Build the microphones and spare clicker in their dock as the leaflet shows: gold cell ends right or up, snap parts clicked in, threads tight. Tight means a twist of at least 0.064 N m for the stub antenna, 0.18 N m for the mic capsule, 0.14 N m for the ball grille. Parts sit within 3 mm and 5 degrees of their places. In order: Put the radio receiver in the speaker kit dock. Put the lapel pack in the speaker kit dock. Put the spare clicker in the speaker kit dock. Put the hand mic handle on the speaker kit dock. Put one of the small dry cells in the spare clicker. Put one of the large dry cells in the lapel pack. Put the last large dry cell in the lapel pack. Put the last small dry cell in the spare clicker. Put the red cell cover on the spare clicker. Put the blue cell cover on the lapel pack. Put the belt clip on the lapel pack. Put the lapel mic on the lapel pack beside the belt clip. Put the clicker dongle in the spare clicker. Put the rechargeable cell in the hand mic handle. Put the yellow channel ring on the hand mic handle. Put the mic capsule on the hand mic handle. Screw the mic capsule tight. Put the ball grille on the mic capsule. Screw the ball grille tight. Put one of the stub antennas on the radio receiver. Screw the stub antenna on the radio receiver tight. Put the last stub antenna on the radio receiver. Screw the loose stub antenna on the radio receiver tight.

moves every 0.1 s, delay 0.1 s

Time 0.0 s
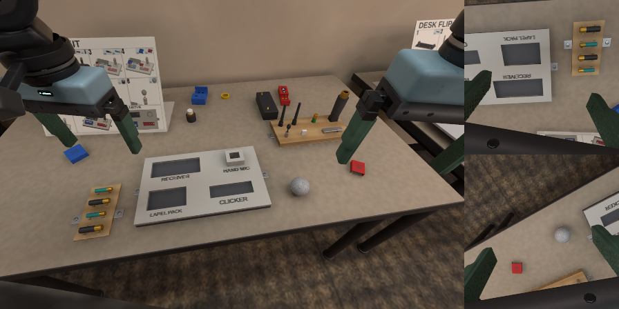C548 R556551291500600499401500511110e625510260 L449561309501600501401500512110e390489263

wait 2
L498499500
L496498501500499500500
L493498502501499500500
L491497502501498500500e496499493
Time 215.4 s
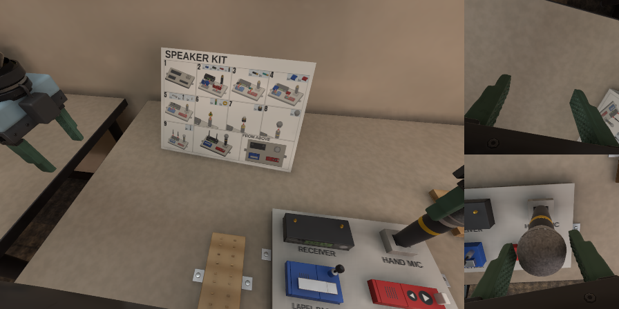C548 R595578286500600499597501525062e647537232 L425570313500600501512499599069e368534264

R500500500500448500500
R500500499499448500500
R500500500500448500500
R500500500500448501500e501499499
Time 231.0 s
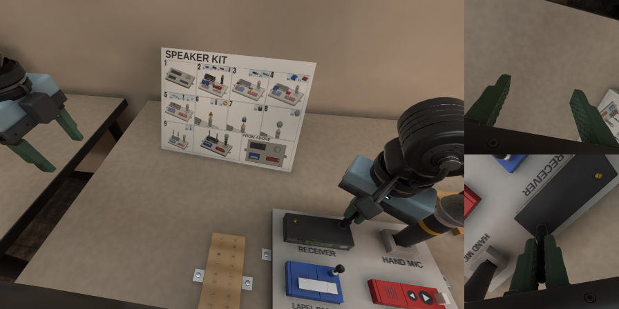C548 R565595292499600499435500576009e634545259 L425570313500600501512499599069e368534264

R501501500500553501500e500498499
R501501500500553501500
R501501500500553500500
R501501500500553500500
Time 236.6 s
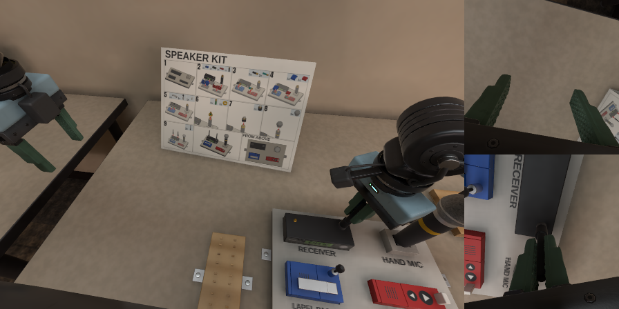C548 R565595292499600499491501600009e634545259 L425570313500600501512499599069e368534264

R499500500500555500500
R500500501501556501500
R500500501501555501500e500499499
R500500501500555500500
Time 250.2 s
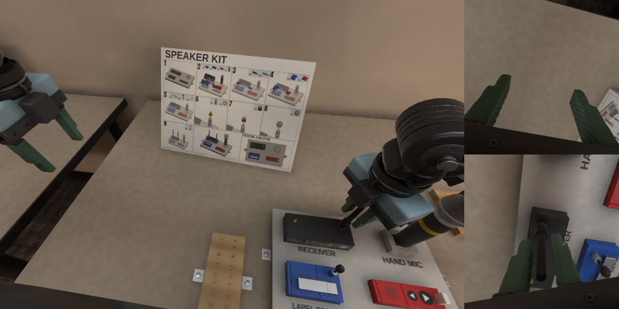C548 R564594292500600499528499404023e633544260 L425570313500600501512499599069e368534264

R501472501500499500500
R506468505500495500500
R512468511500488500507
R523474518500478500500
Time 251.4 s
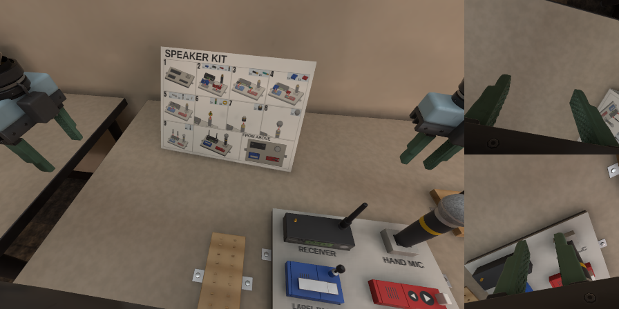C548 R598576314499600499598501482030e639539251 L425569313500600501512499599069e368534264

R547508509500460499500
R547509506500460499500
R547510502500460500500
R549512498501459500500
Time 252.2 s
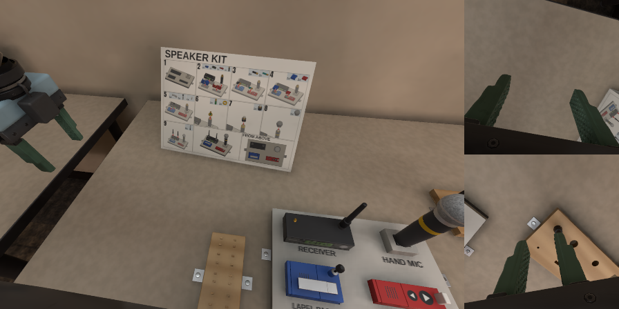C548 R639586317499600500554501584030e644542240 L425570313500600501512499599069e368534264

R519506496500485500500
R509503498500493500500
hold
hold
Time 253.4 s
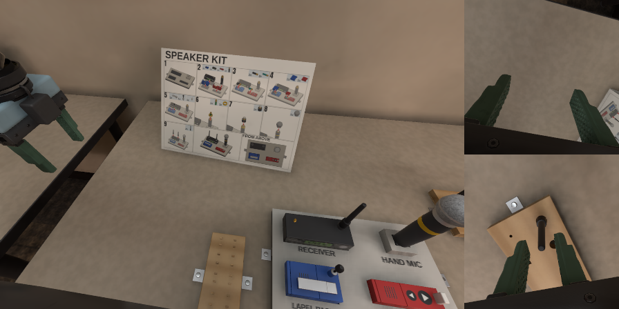C548 R646598315499600500537500593030e645546238 L425570313500600501512499599069e368534264

R499521500
R499516500
R500511500
hold
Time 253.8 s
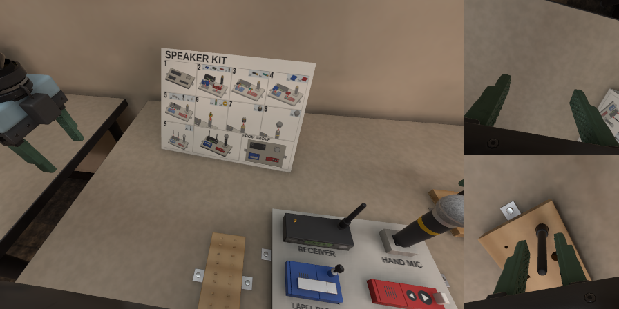C548 R646606315499600501537500593030e645549238 L425570313500600501512499599069e368534264

R500502500
hold
R500500500500500500470
hold
hold
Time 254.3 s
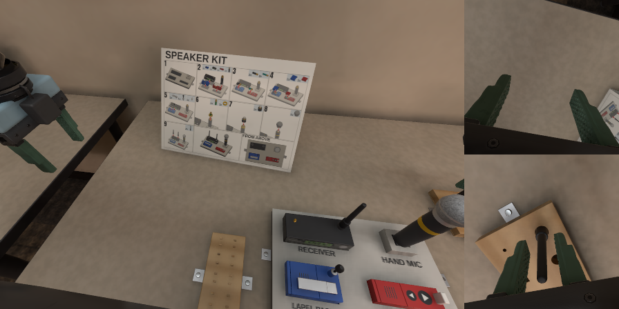C548 R646607315499600501537500593022e645549238 L425570313500600501512499599069e368534264

hold
hold
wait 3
R500496500
R500490500
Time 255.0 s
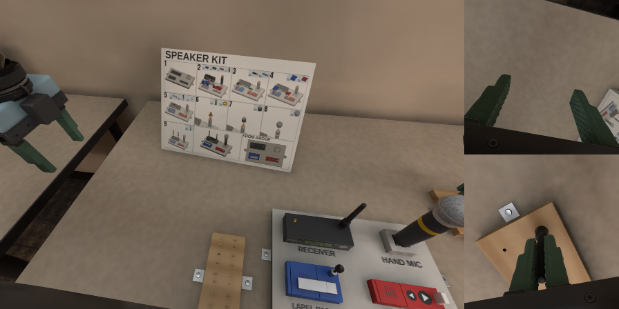C548 R646607315499600500537500593009e645549238 L425570313500600501512499599069e368534264

R498483500500499500500
R494477501500496500500
R484474504500488500500
R471474507500479500500
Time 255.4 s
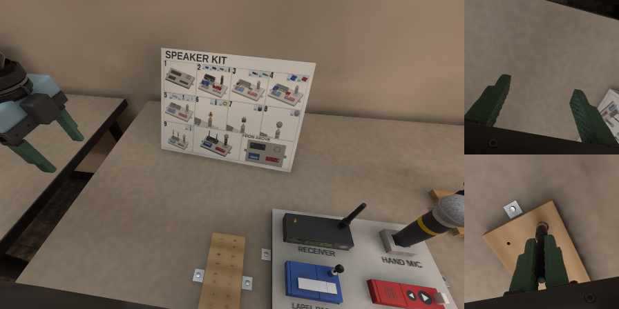C548 R644599315499600501532499595009e645546239 L425570313500600501512499599069e368534264

R456478509500468500500e496491512
R444482509500459500500
R438485508499455500500
R435486506499452500500
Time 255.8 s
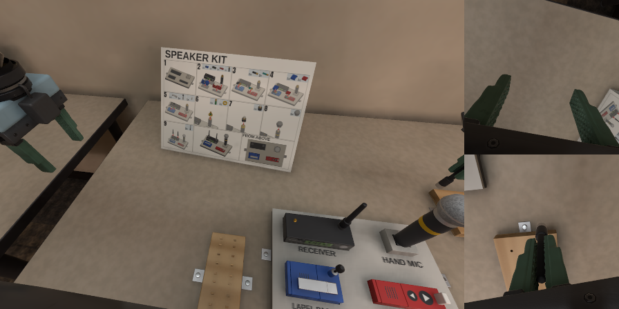C548 R624590318499600501481499598009e642543245 L425570313500600501512499599069e368534264

R434489501500450500500
R435492497500451501500
R436493493499451501500e487496522
R436495490499450501500
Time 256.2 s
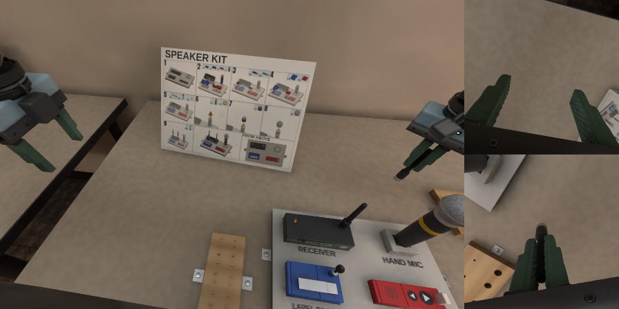C548 R595585318499600500419499559009e636542256 L425570313500600501512499599069e368534264

R436497487500450500500
R437499482500450500500
R438501478500450501500
R439503475499451501500
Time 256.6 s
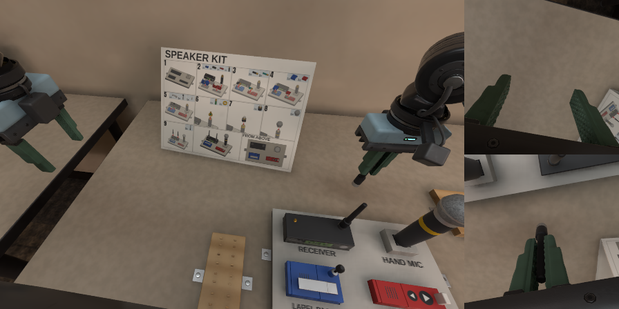C548 R568584310500600500401500486009e627543267 L425570313500600500512500599069e368534264

R444505474499454500500e475500525
R449507474500458500500
R462507478500468501500
R474507484500478501500
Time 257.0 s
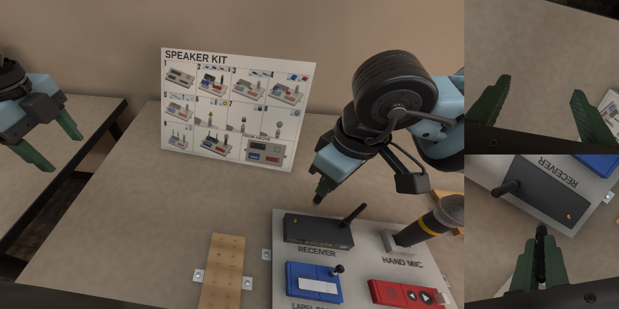C548 R545587299500600499430499428009e617544277 L425570313500600500512500599069e368534264

R487507492500489500500
R495507497499496500500
R499506499
R500504500
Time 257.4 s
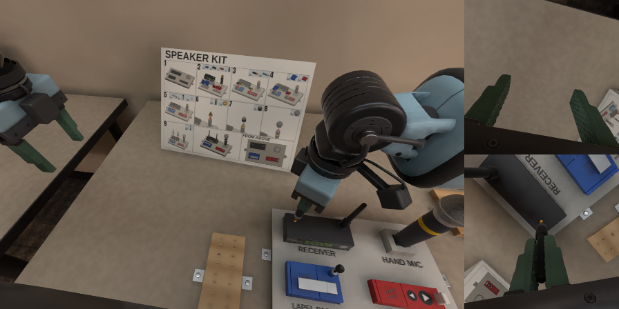C548 R540590295500600498442498418009e614546278 L425570313500600500512500599069e368534264

hold
hold
hold
R500503501501500500500
R500505501
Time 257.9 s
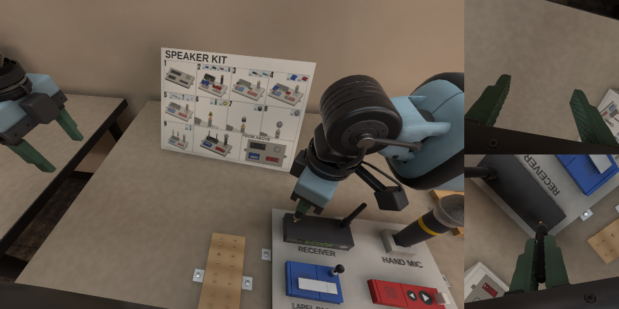C548 R540590295500600498442498419009e614546278 L425570313500600501512499599069e368534264

R500506500
R501506500
R501506500
R500505500
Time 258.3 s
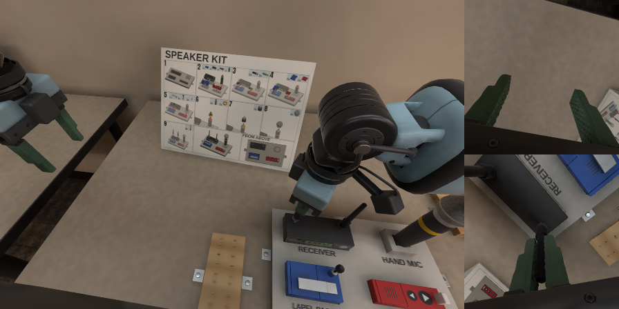C548 R540593296499600499442499418009e614548278 L425570313500600501512499599069e368534264

R500505500
R500505500
hold
R500501500
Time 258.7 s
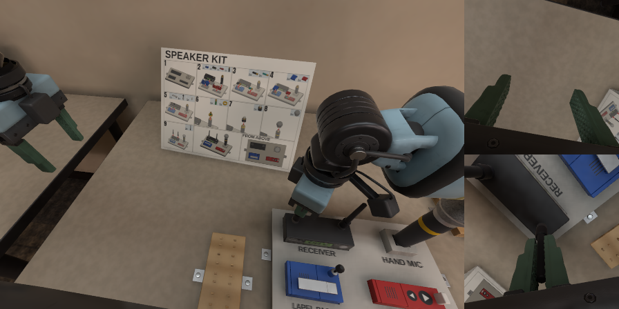C548 R540595296500600499442499418009e614549278 L425570313500600501512499599069e368534264

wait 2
R500501500500522500500
R500501500500544500500
R500501500500552500500e500499500
R500501500500553500500
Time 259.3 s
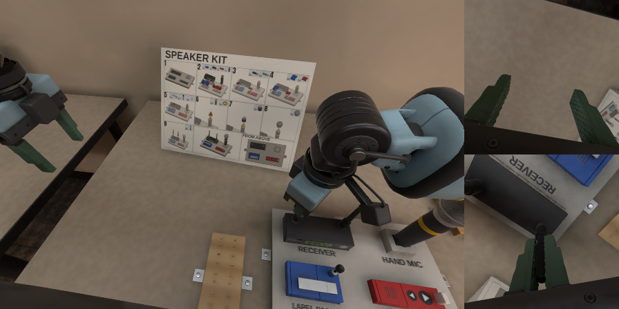C548 R540595296500600499414499449009e614549278 L425570313500600501512499599069e368534264

R500501500500553500500
R500501500500553500500
R500501500500552500500e500499500
R500501500500553500500
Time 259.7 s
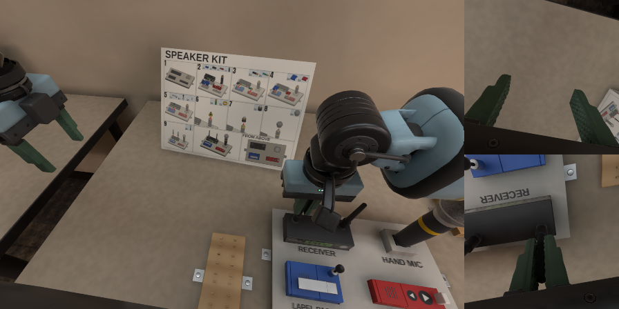C548 R540595296500600499403500525009e614549278 L425570313500600501512499599069e368534264

R500501500500553500500
R501501500500553500500
R501501500500552500500
R501501500500552499500e499499501
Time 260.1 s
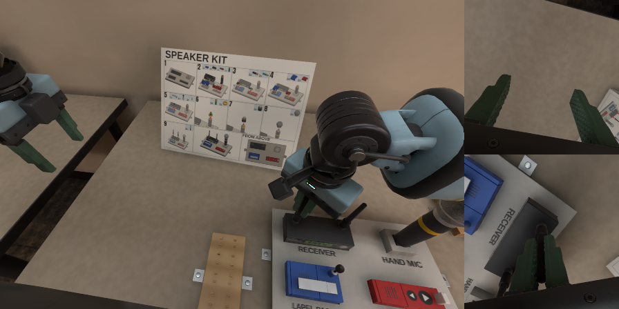C548 R540595296499600499450500587009e614550278 L425570313500600501512499599069e368534264

R500501500500553500500
R501501500500553500500
R501501500500552500500
R501501500500553500500e500499500
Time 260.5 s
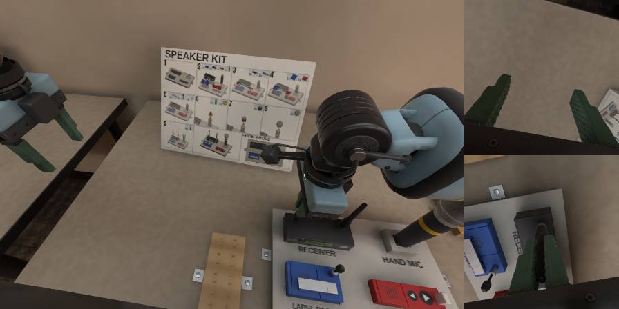C548 R540595296500600499526501596009e614550278 L425570313500600501512499599069e368534264

R500501499499552500500
R500500499499553500500
R500500499500552500500
R500500499500552500500e499500500
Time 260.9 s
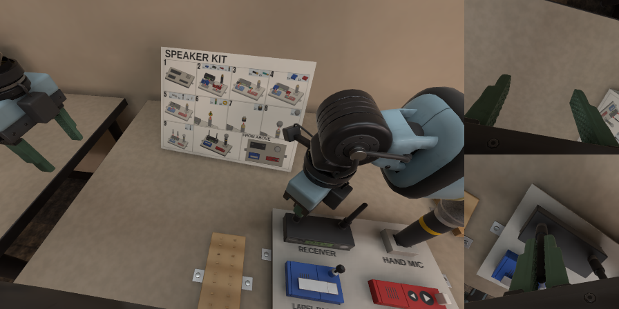C548 R540595295499600499587501549009e614550278 L425570313500600501512499599069e368534263

R500500499499553500500
R500500499499552500500
R500500499500552500500e500500500
R500500499500552500500
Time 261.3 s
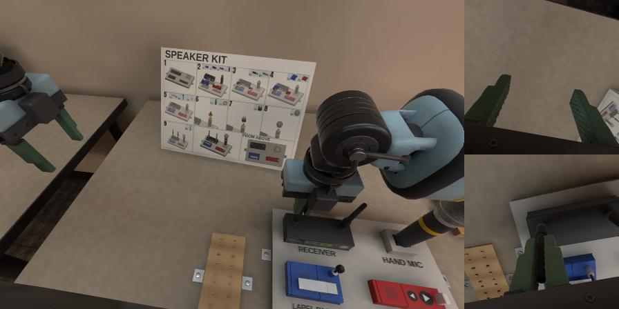C548 R540595296500600499596500473009e614550278 L425570313500600500512500599069e368534264

R500500499499553500500
R500500499500552500500
R500500499500552500500e500499500
R500500500500549500500
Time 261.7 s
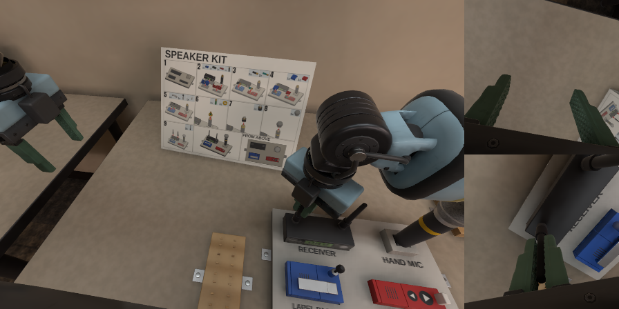C548 R540595295500600499549500413009e614551278 L425570313500600500512500599069e368534263

R500500500500531500500
hold
hold
R500500500500500500500
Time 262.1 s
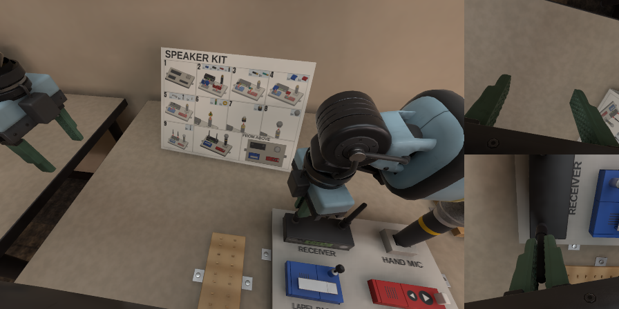C548 R540595296500600499513499401009e614551278 L425570313500600501512499599069e368534264

R500500500500496500512
R500500500500477500500
R500500500500456500500
R500500500500447500500
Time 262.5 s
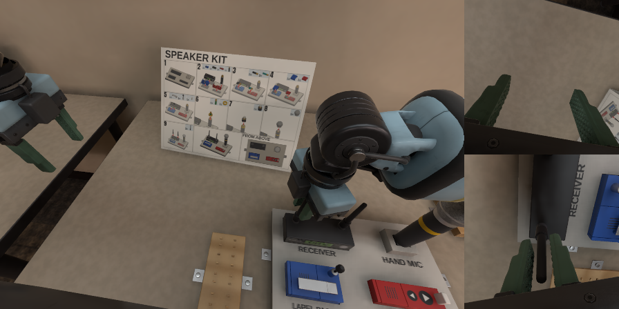C548 R540595296500600499536499407021e614551278 L425570313500600501512499599069e368534264

R500500500500445500500
R500500500500444500500e501496500
R500500500500445500500
R500500500500445500500
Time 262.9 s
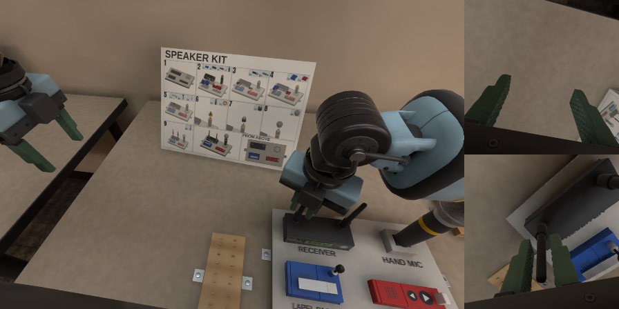C548 R540595295500600499593500464021e614550278 L425570313500600501512500599069e368534264

R500500500500444500500
R500500500500444500500
R500500500500445500500
R500500500500445500500
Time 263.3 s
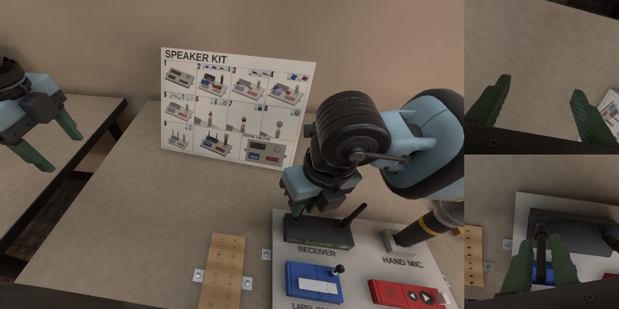C548 R540595295500600499589501545021e614550278 L425570313500600501512499599069e368534264

R500500500500445500500e500496500
R500500500500445500500
R500500500500444500500
R500500500499444500500
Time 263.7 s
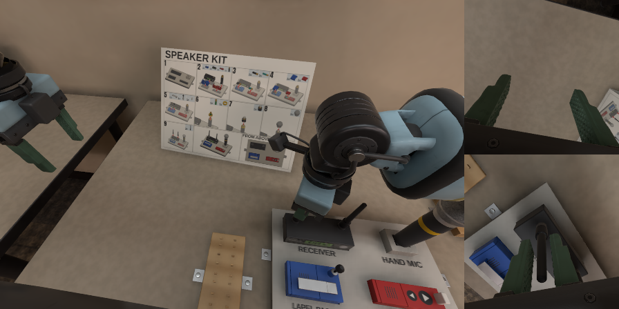C548 R540595296500600499527501596021e614549278 L425570313500600501512499599069e368534264

R500500500499445500500
R500500500500444500500
R500500500500445500500
R500500500500444500500e501496500
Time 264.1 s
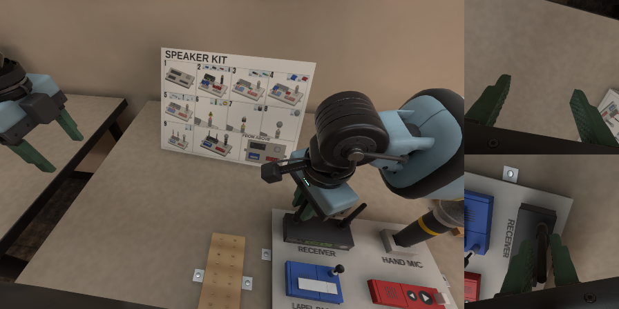C548 R540595295500600499446501584021e614550278 L425570313500600501512500599069e368534264

R500500500500445500500
R500500500500445500500
R500500500500444500500
R500500500500444500500
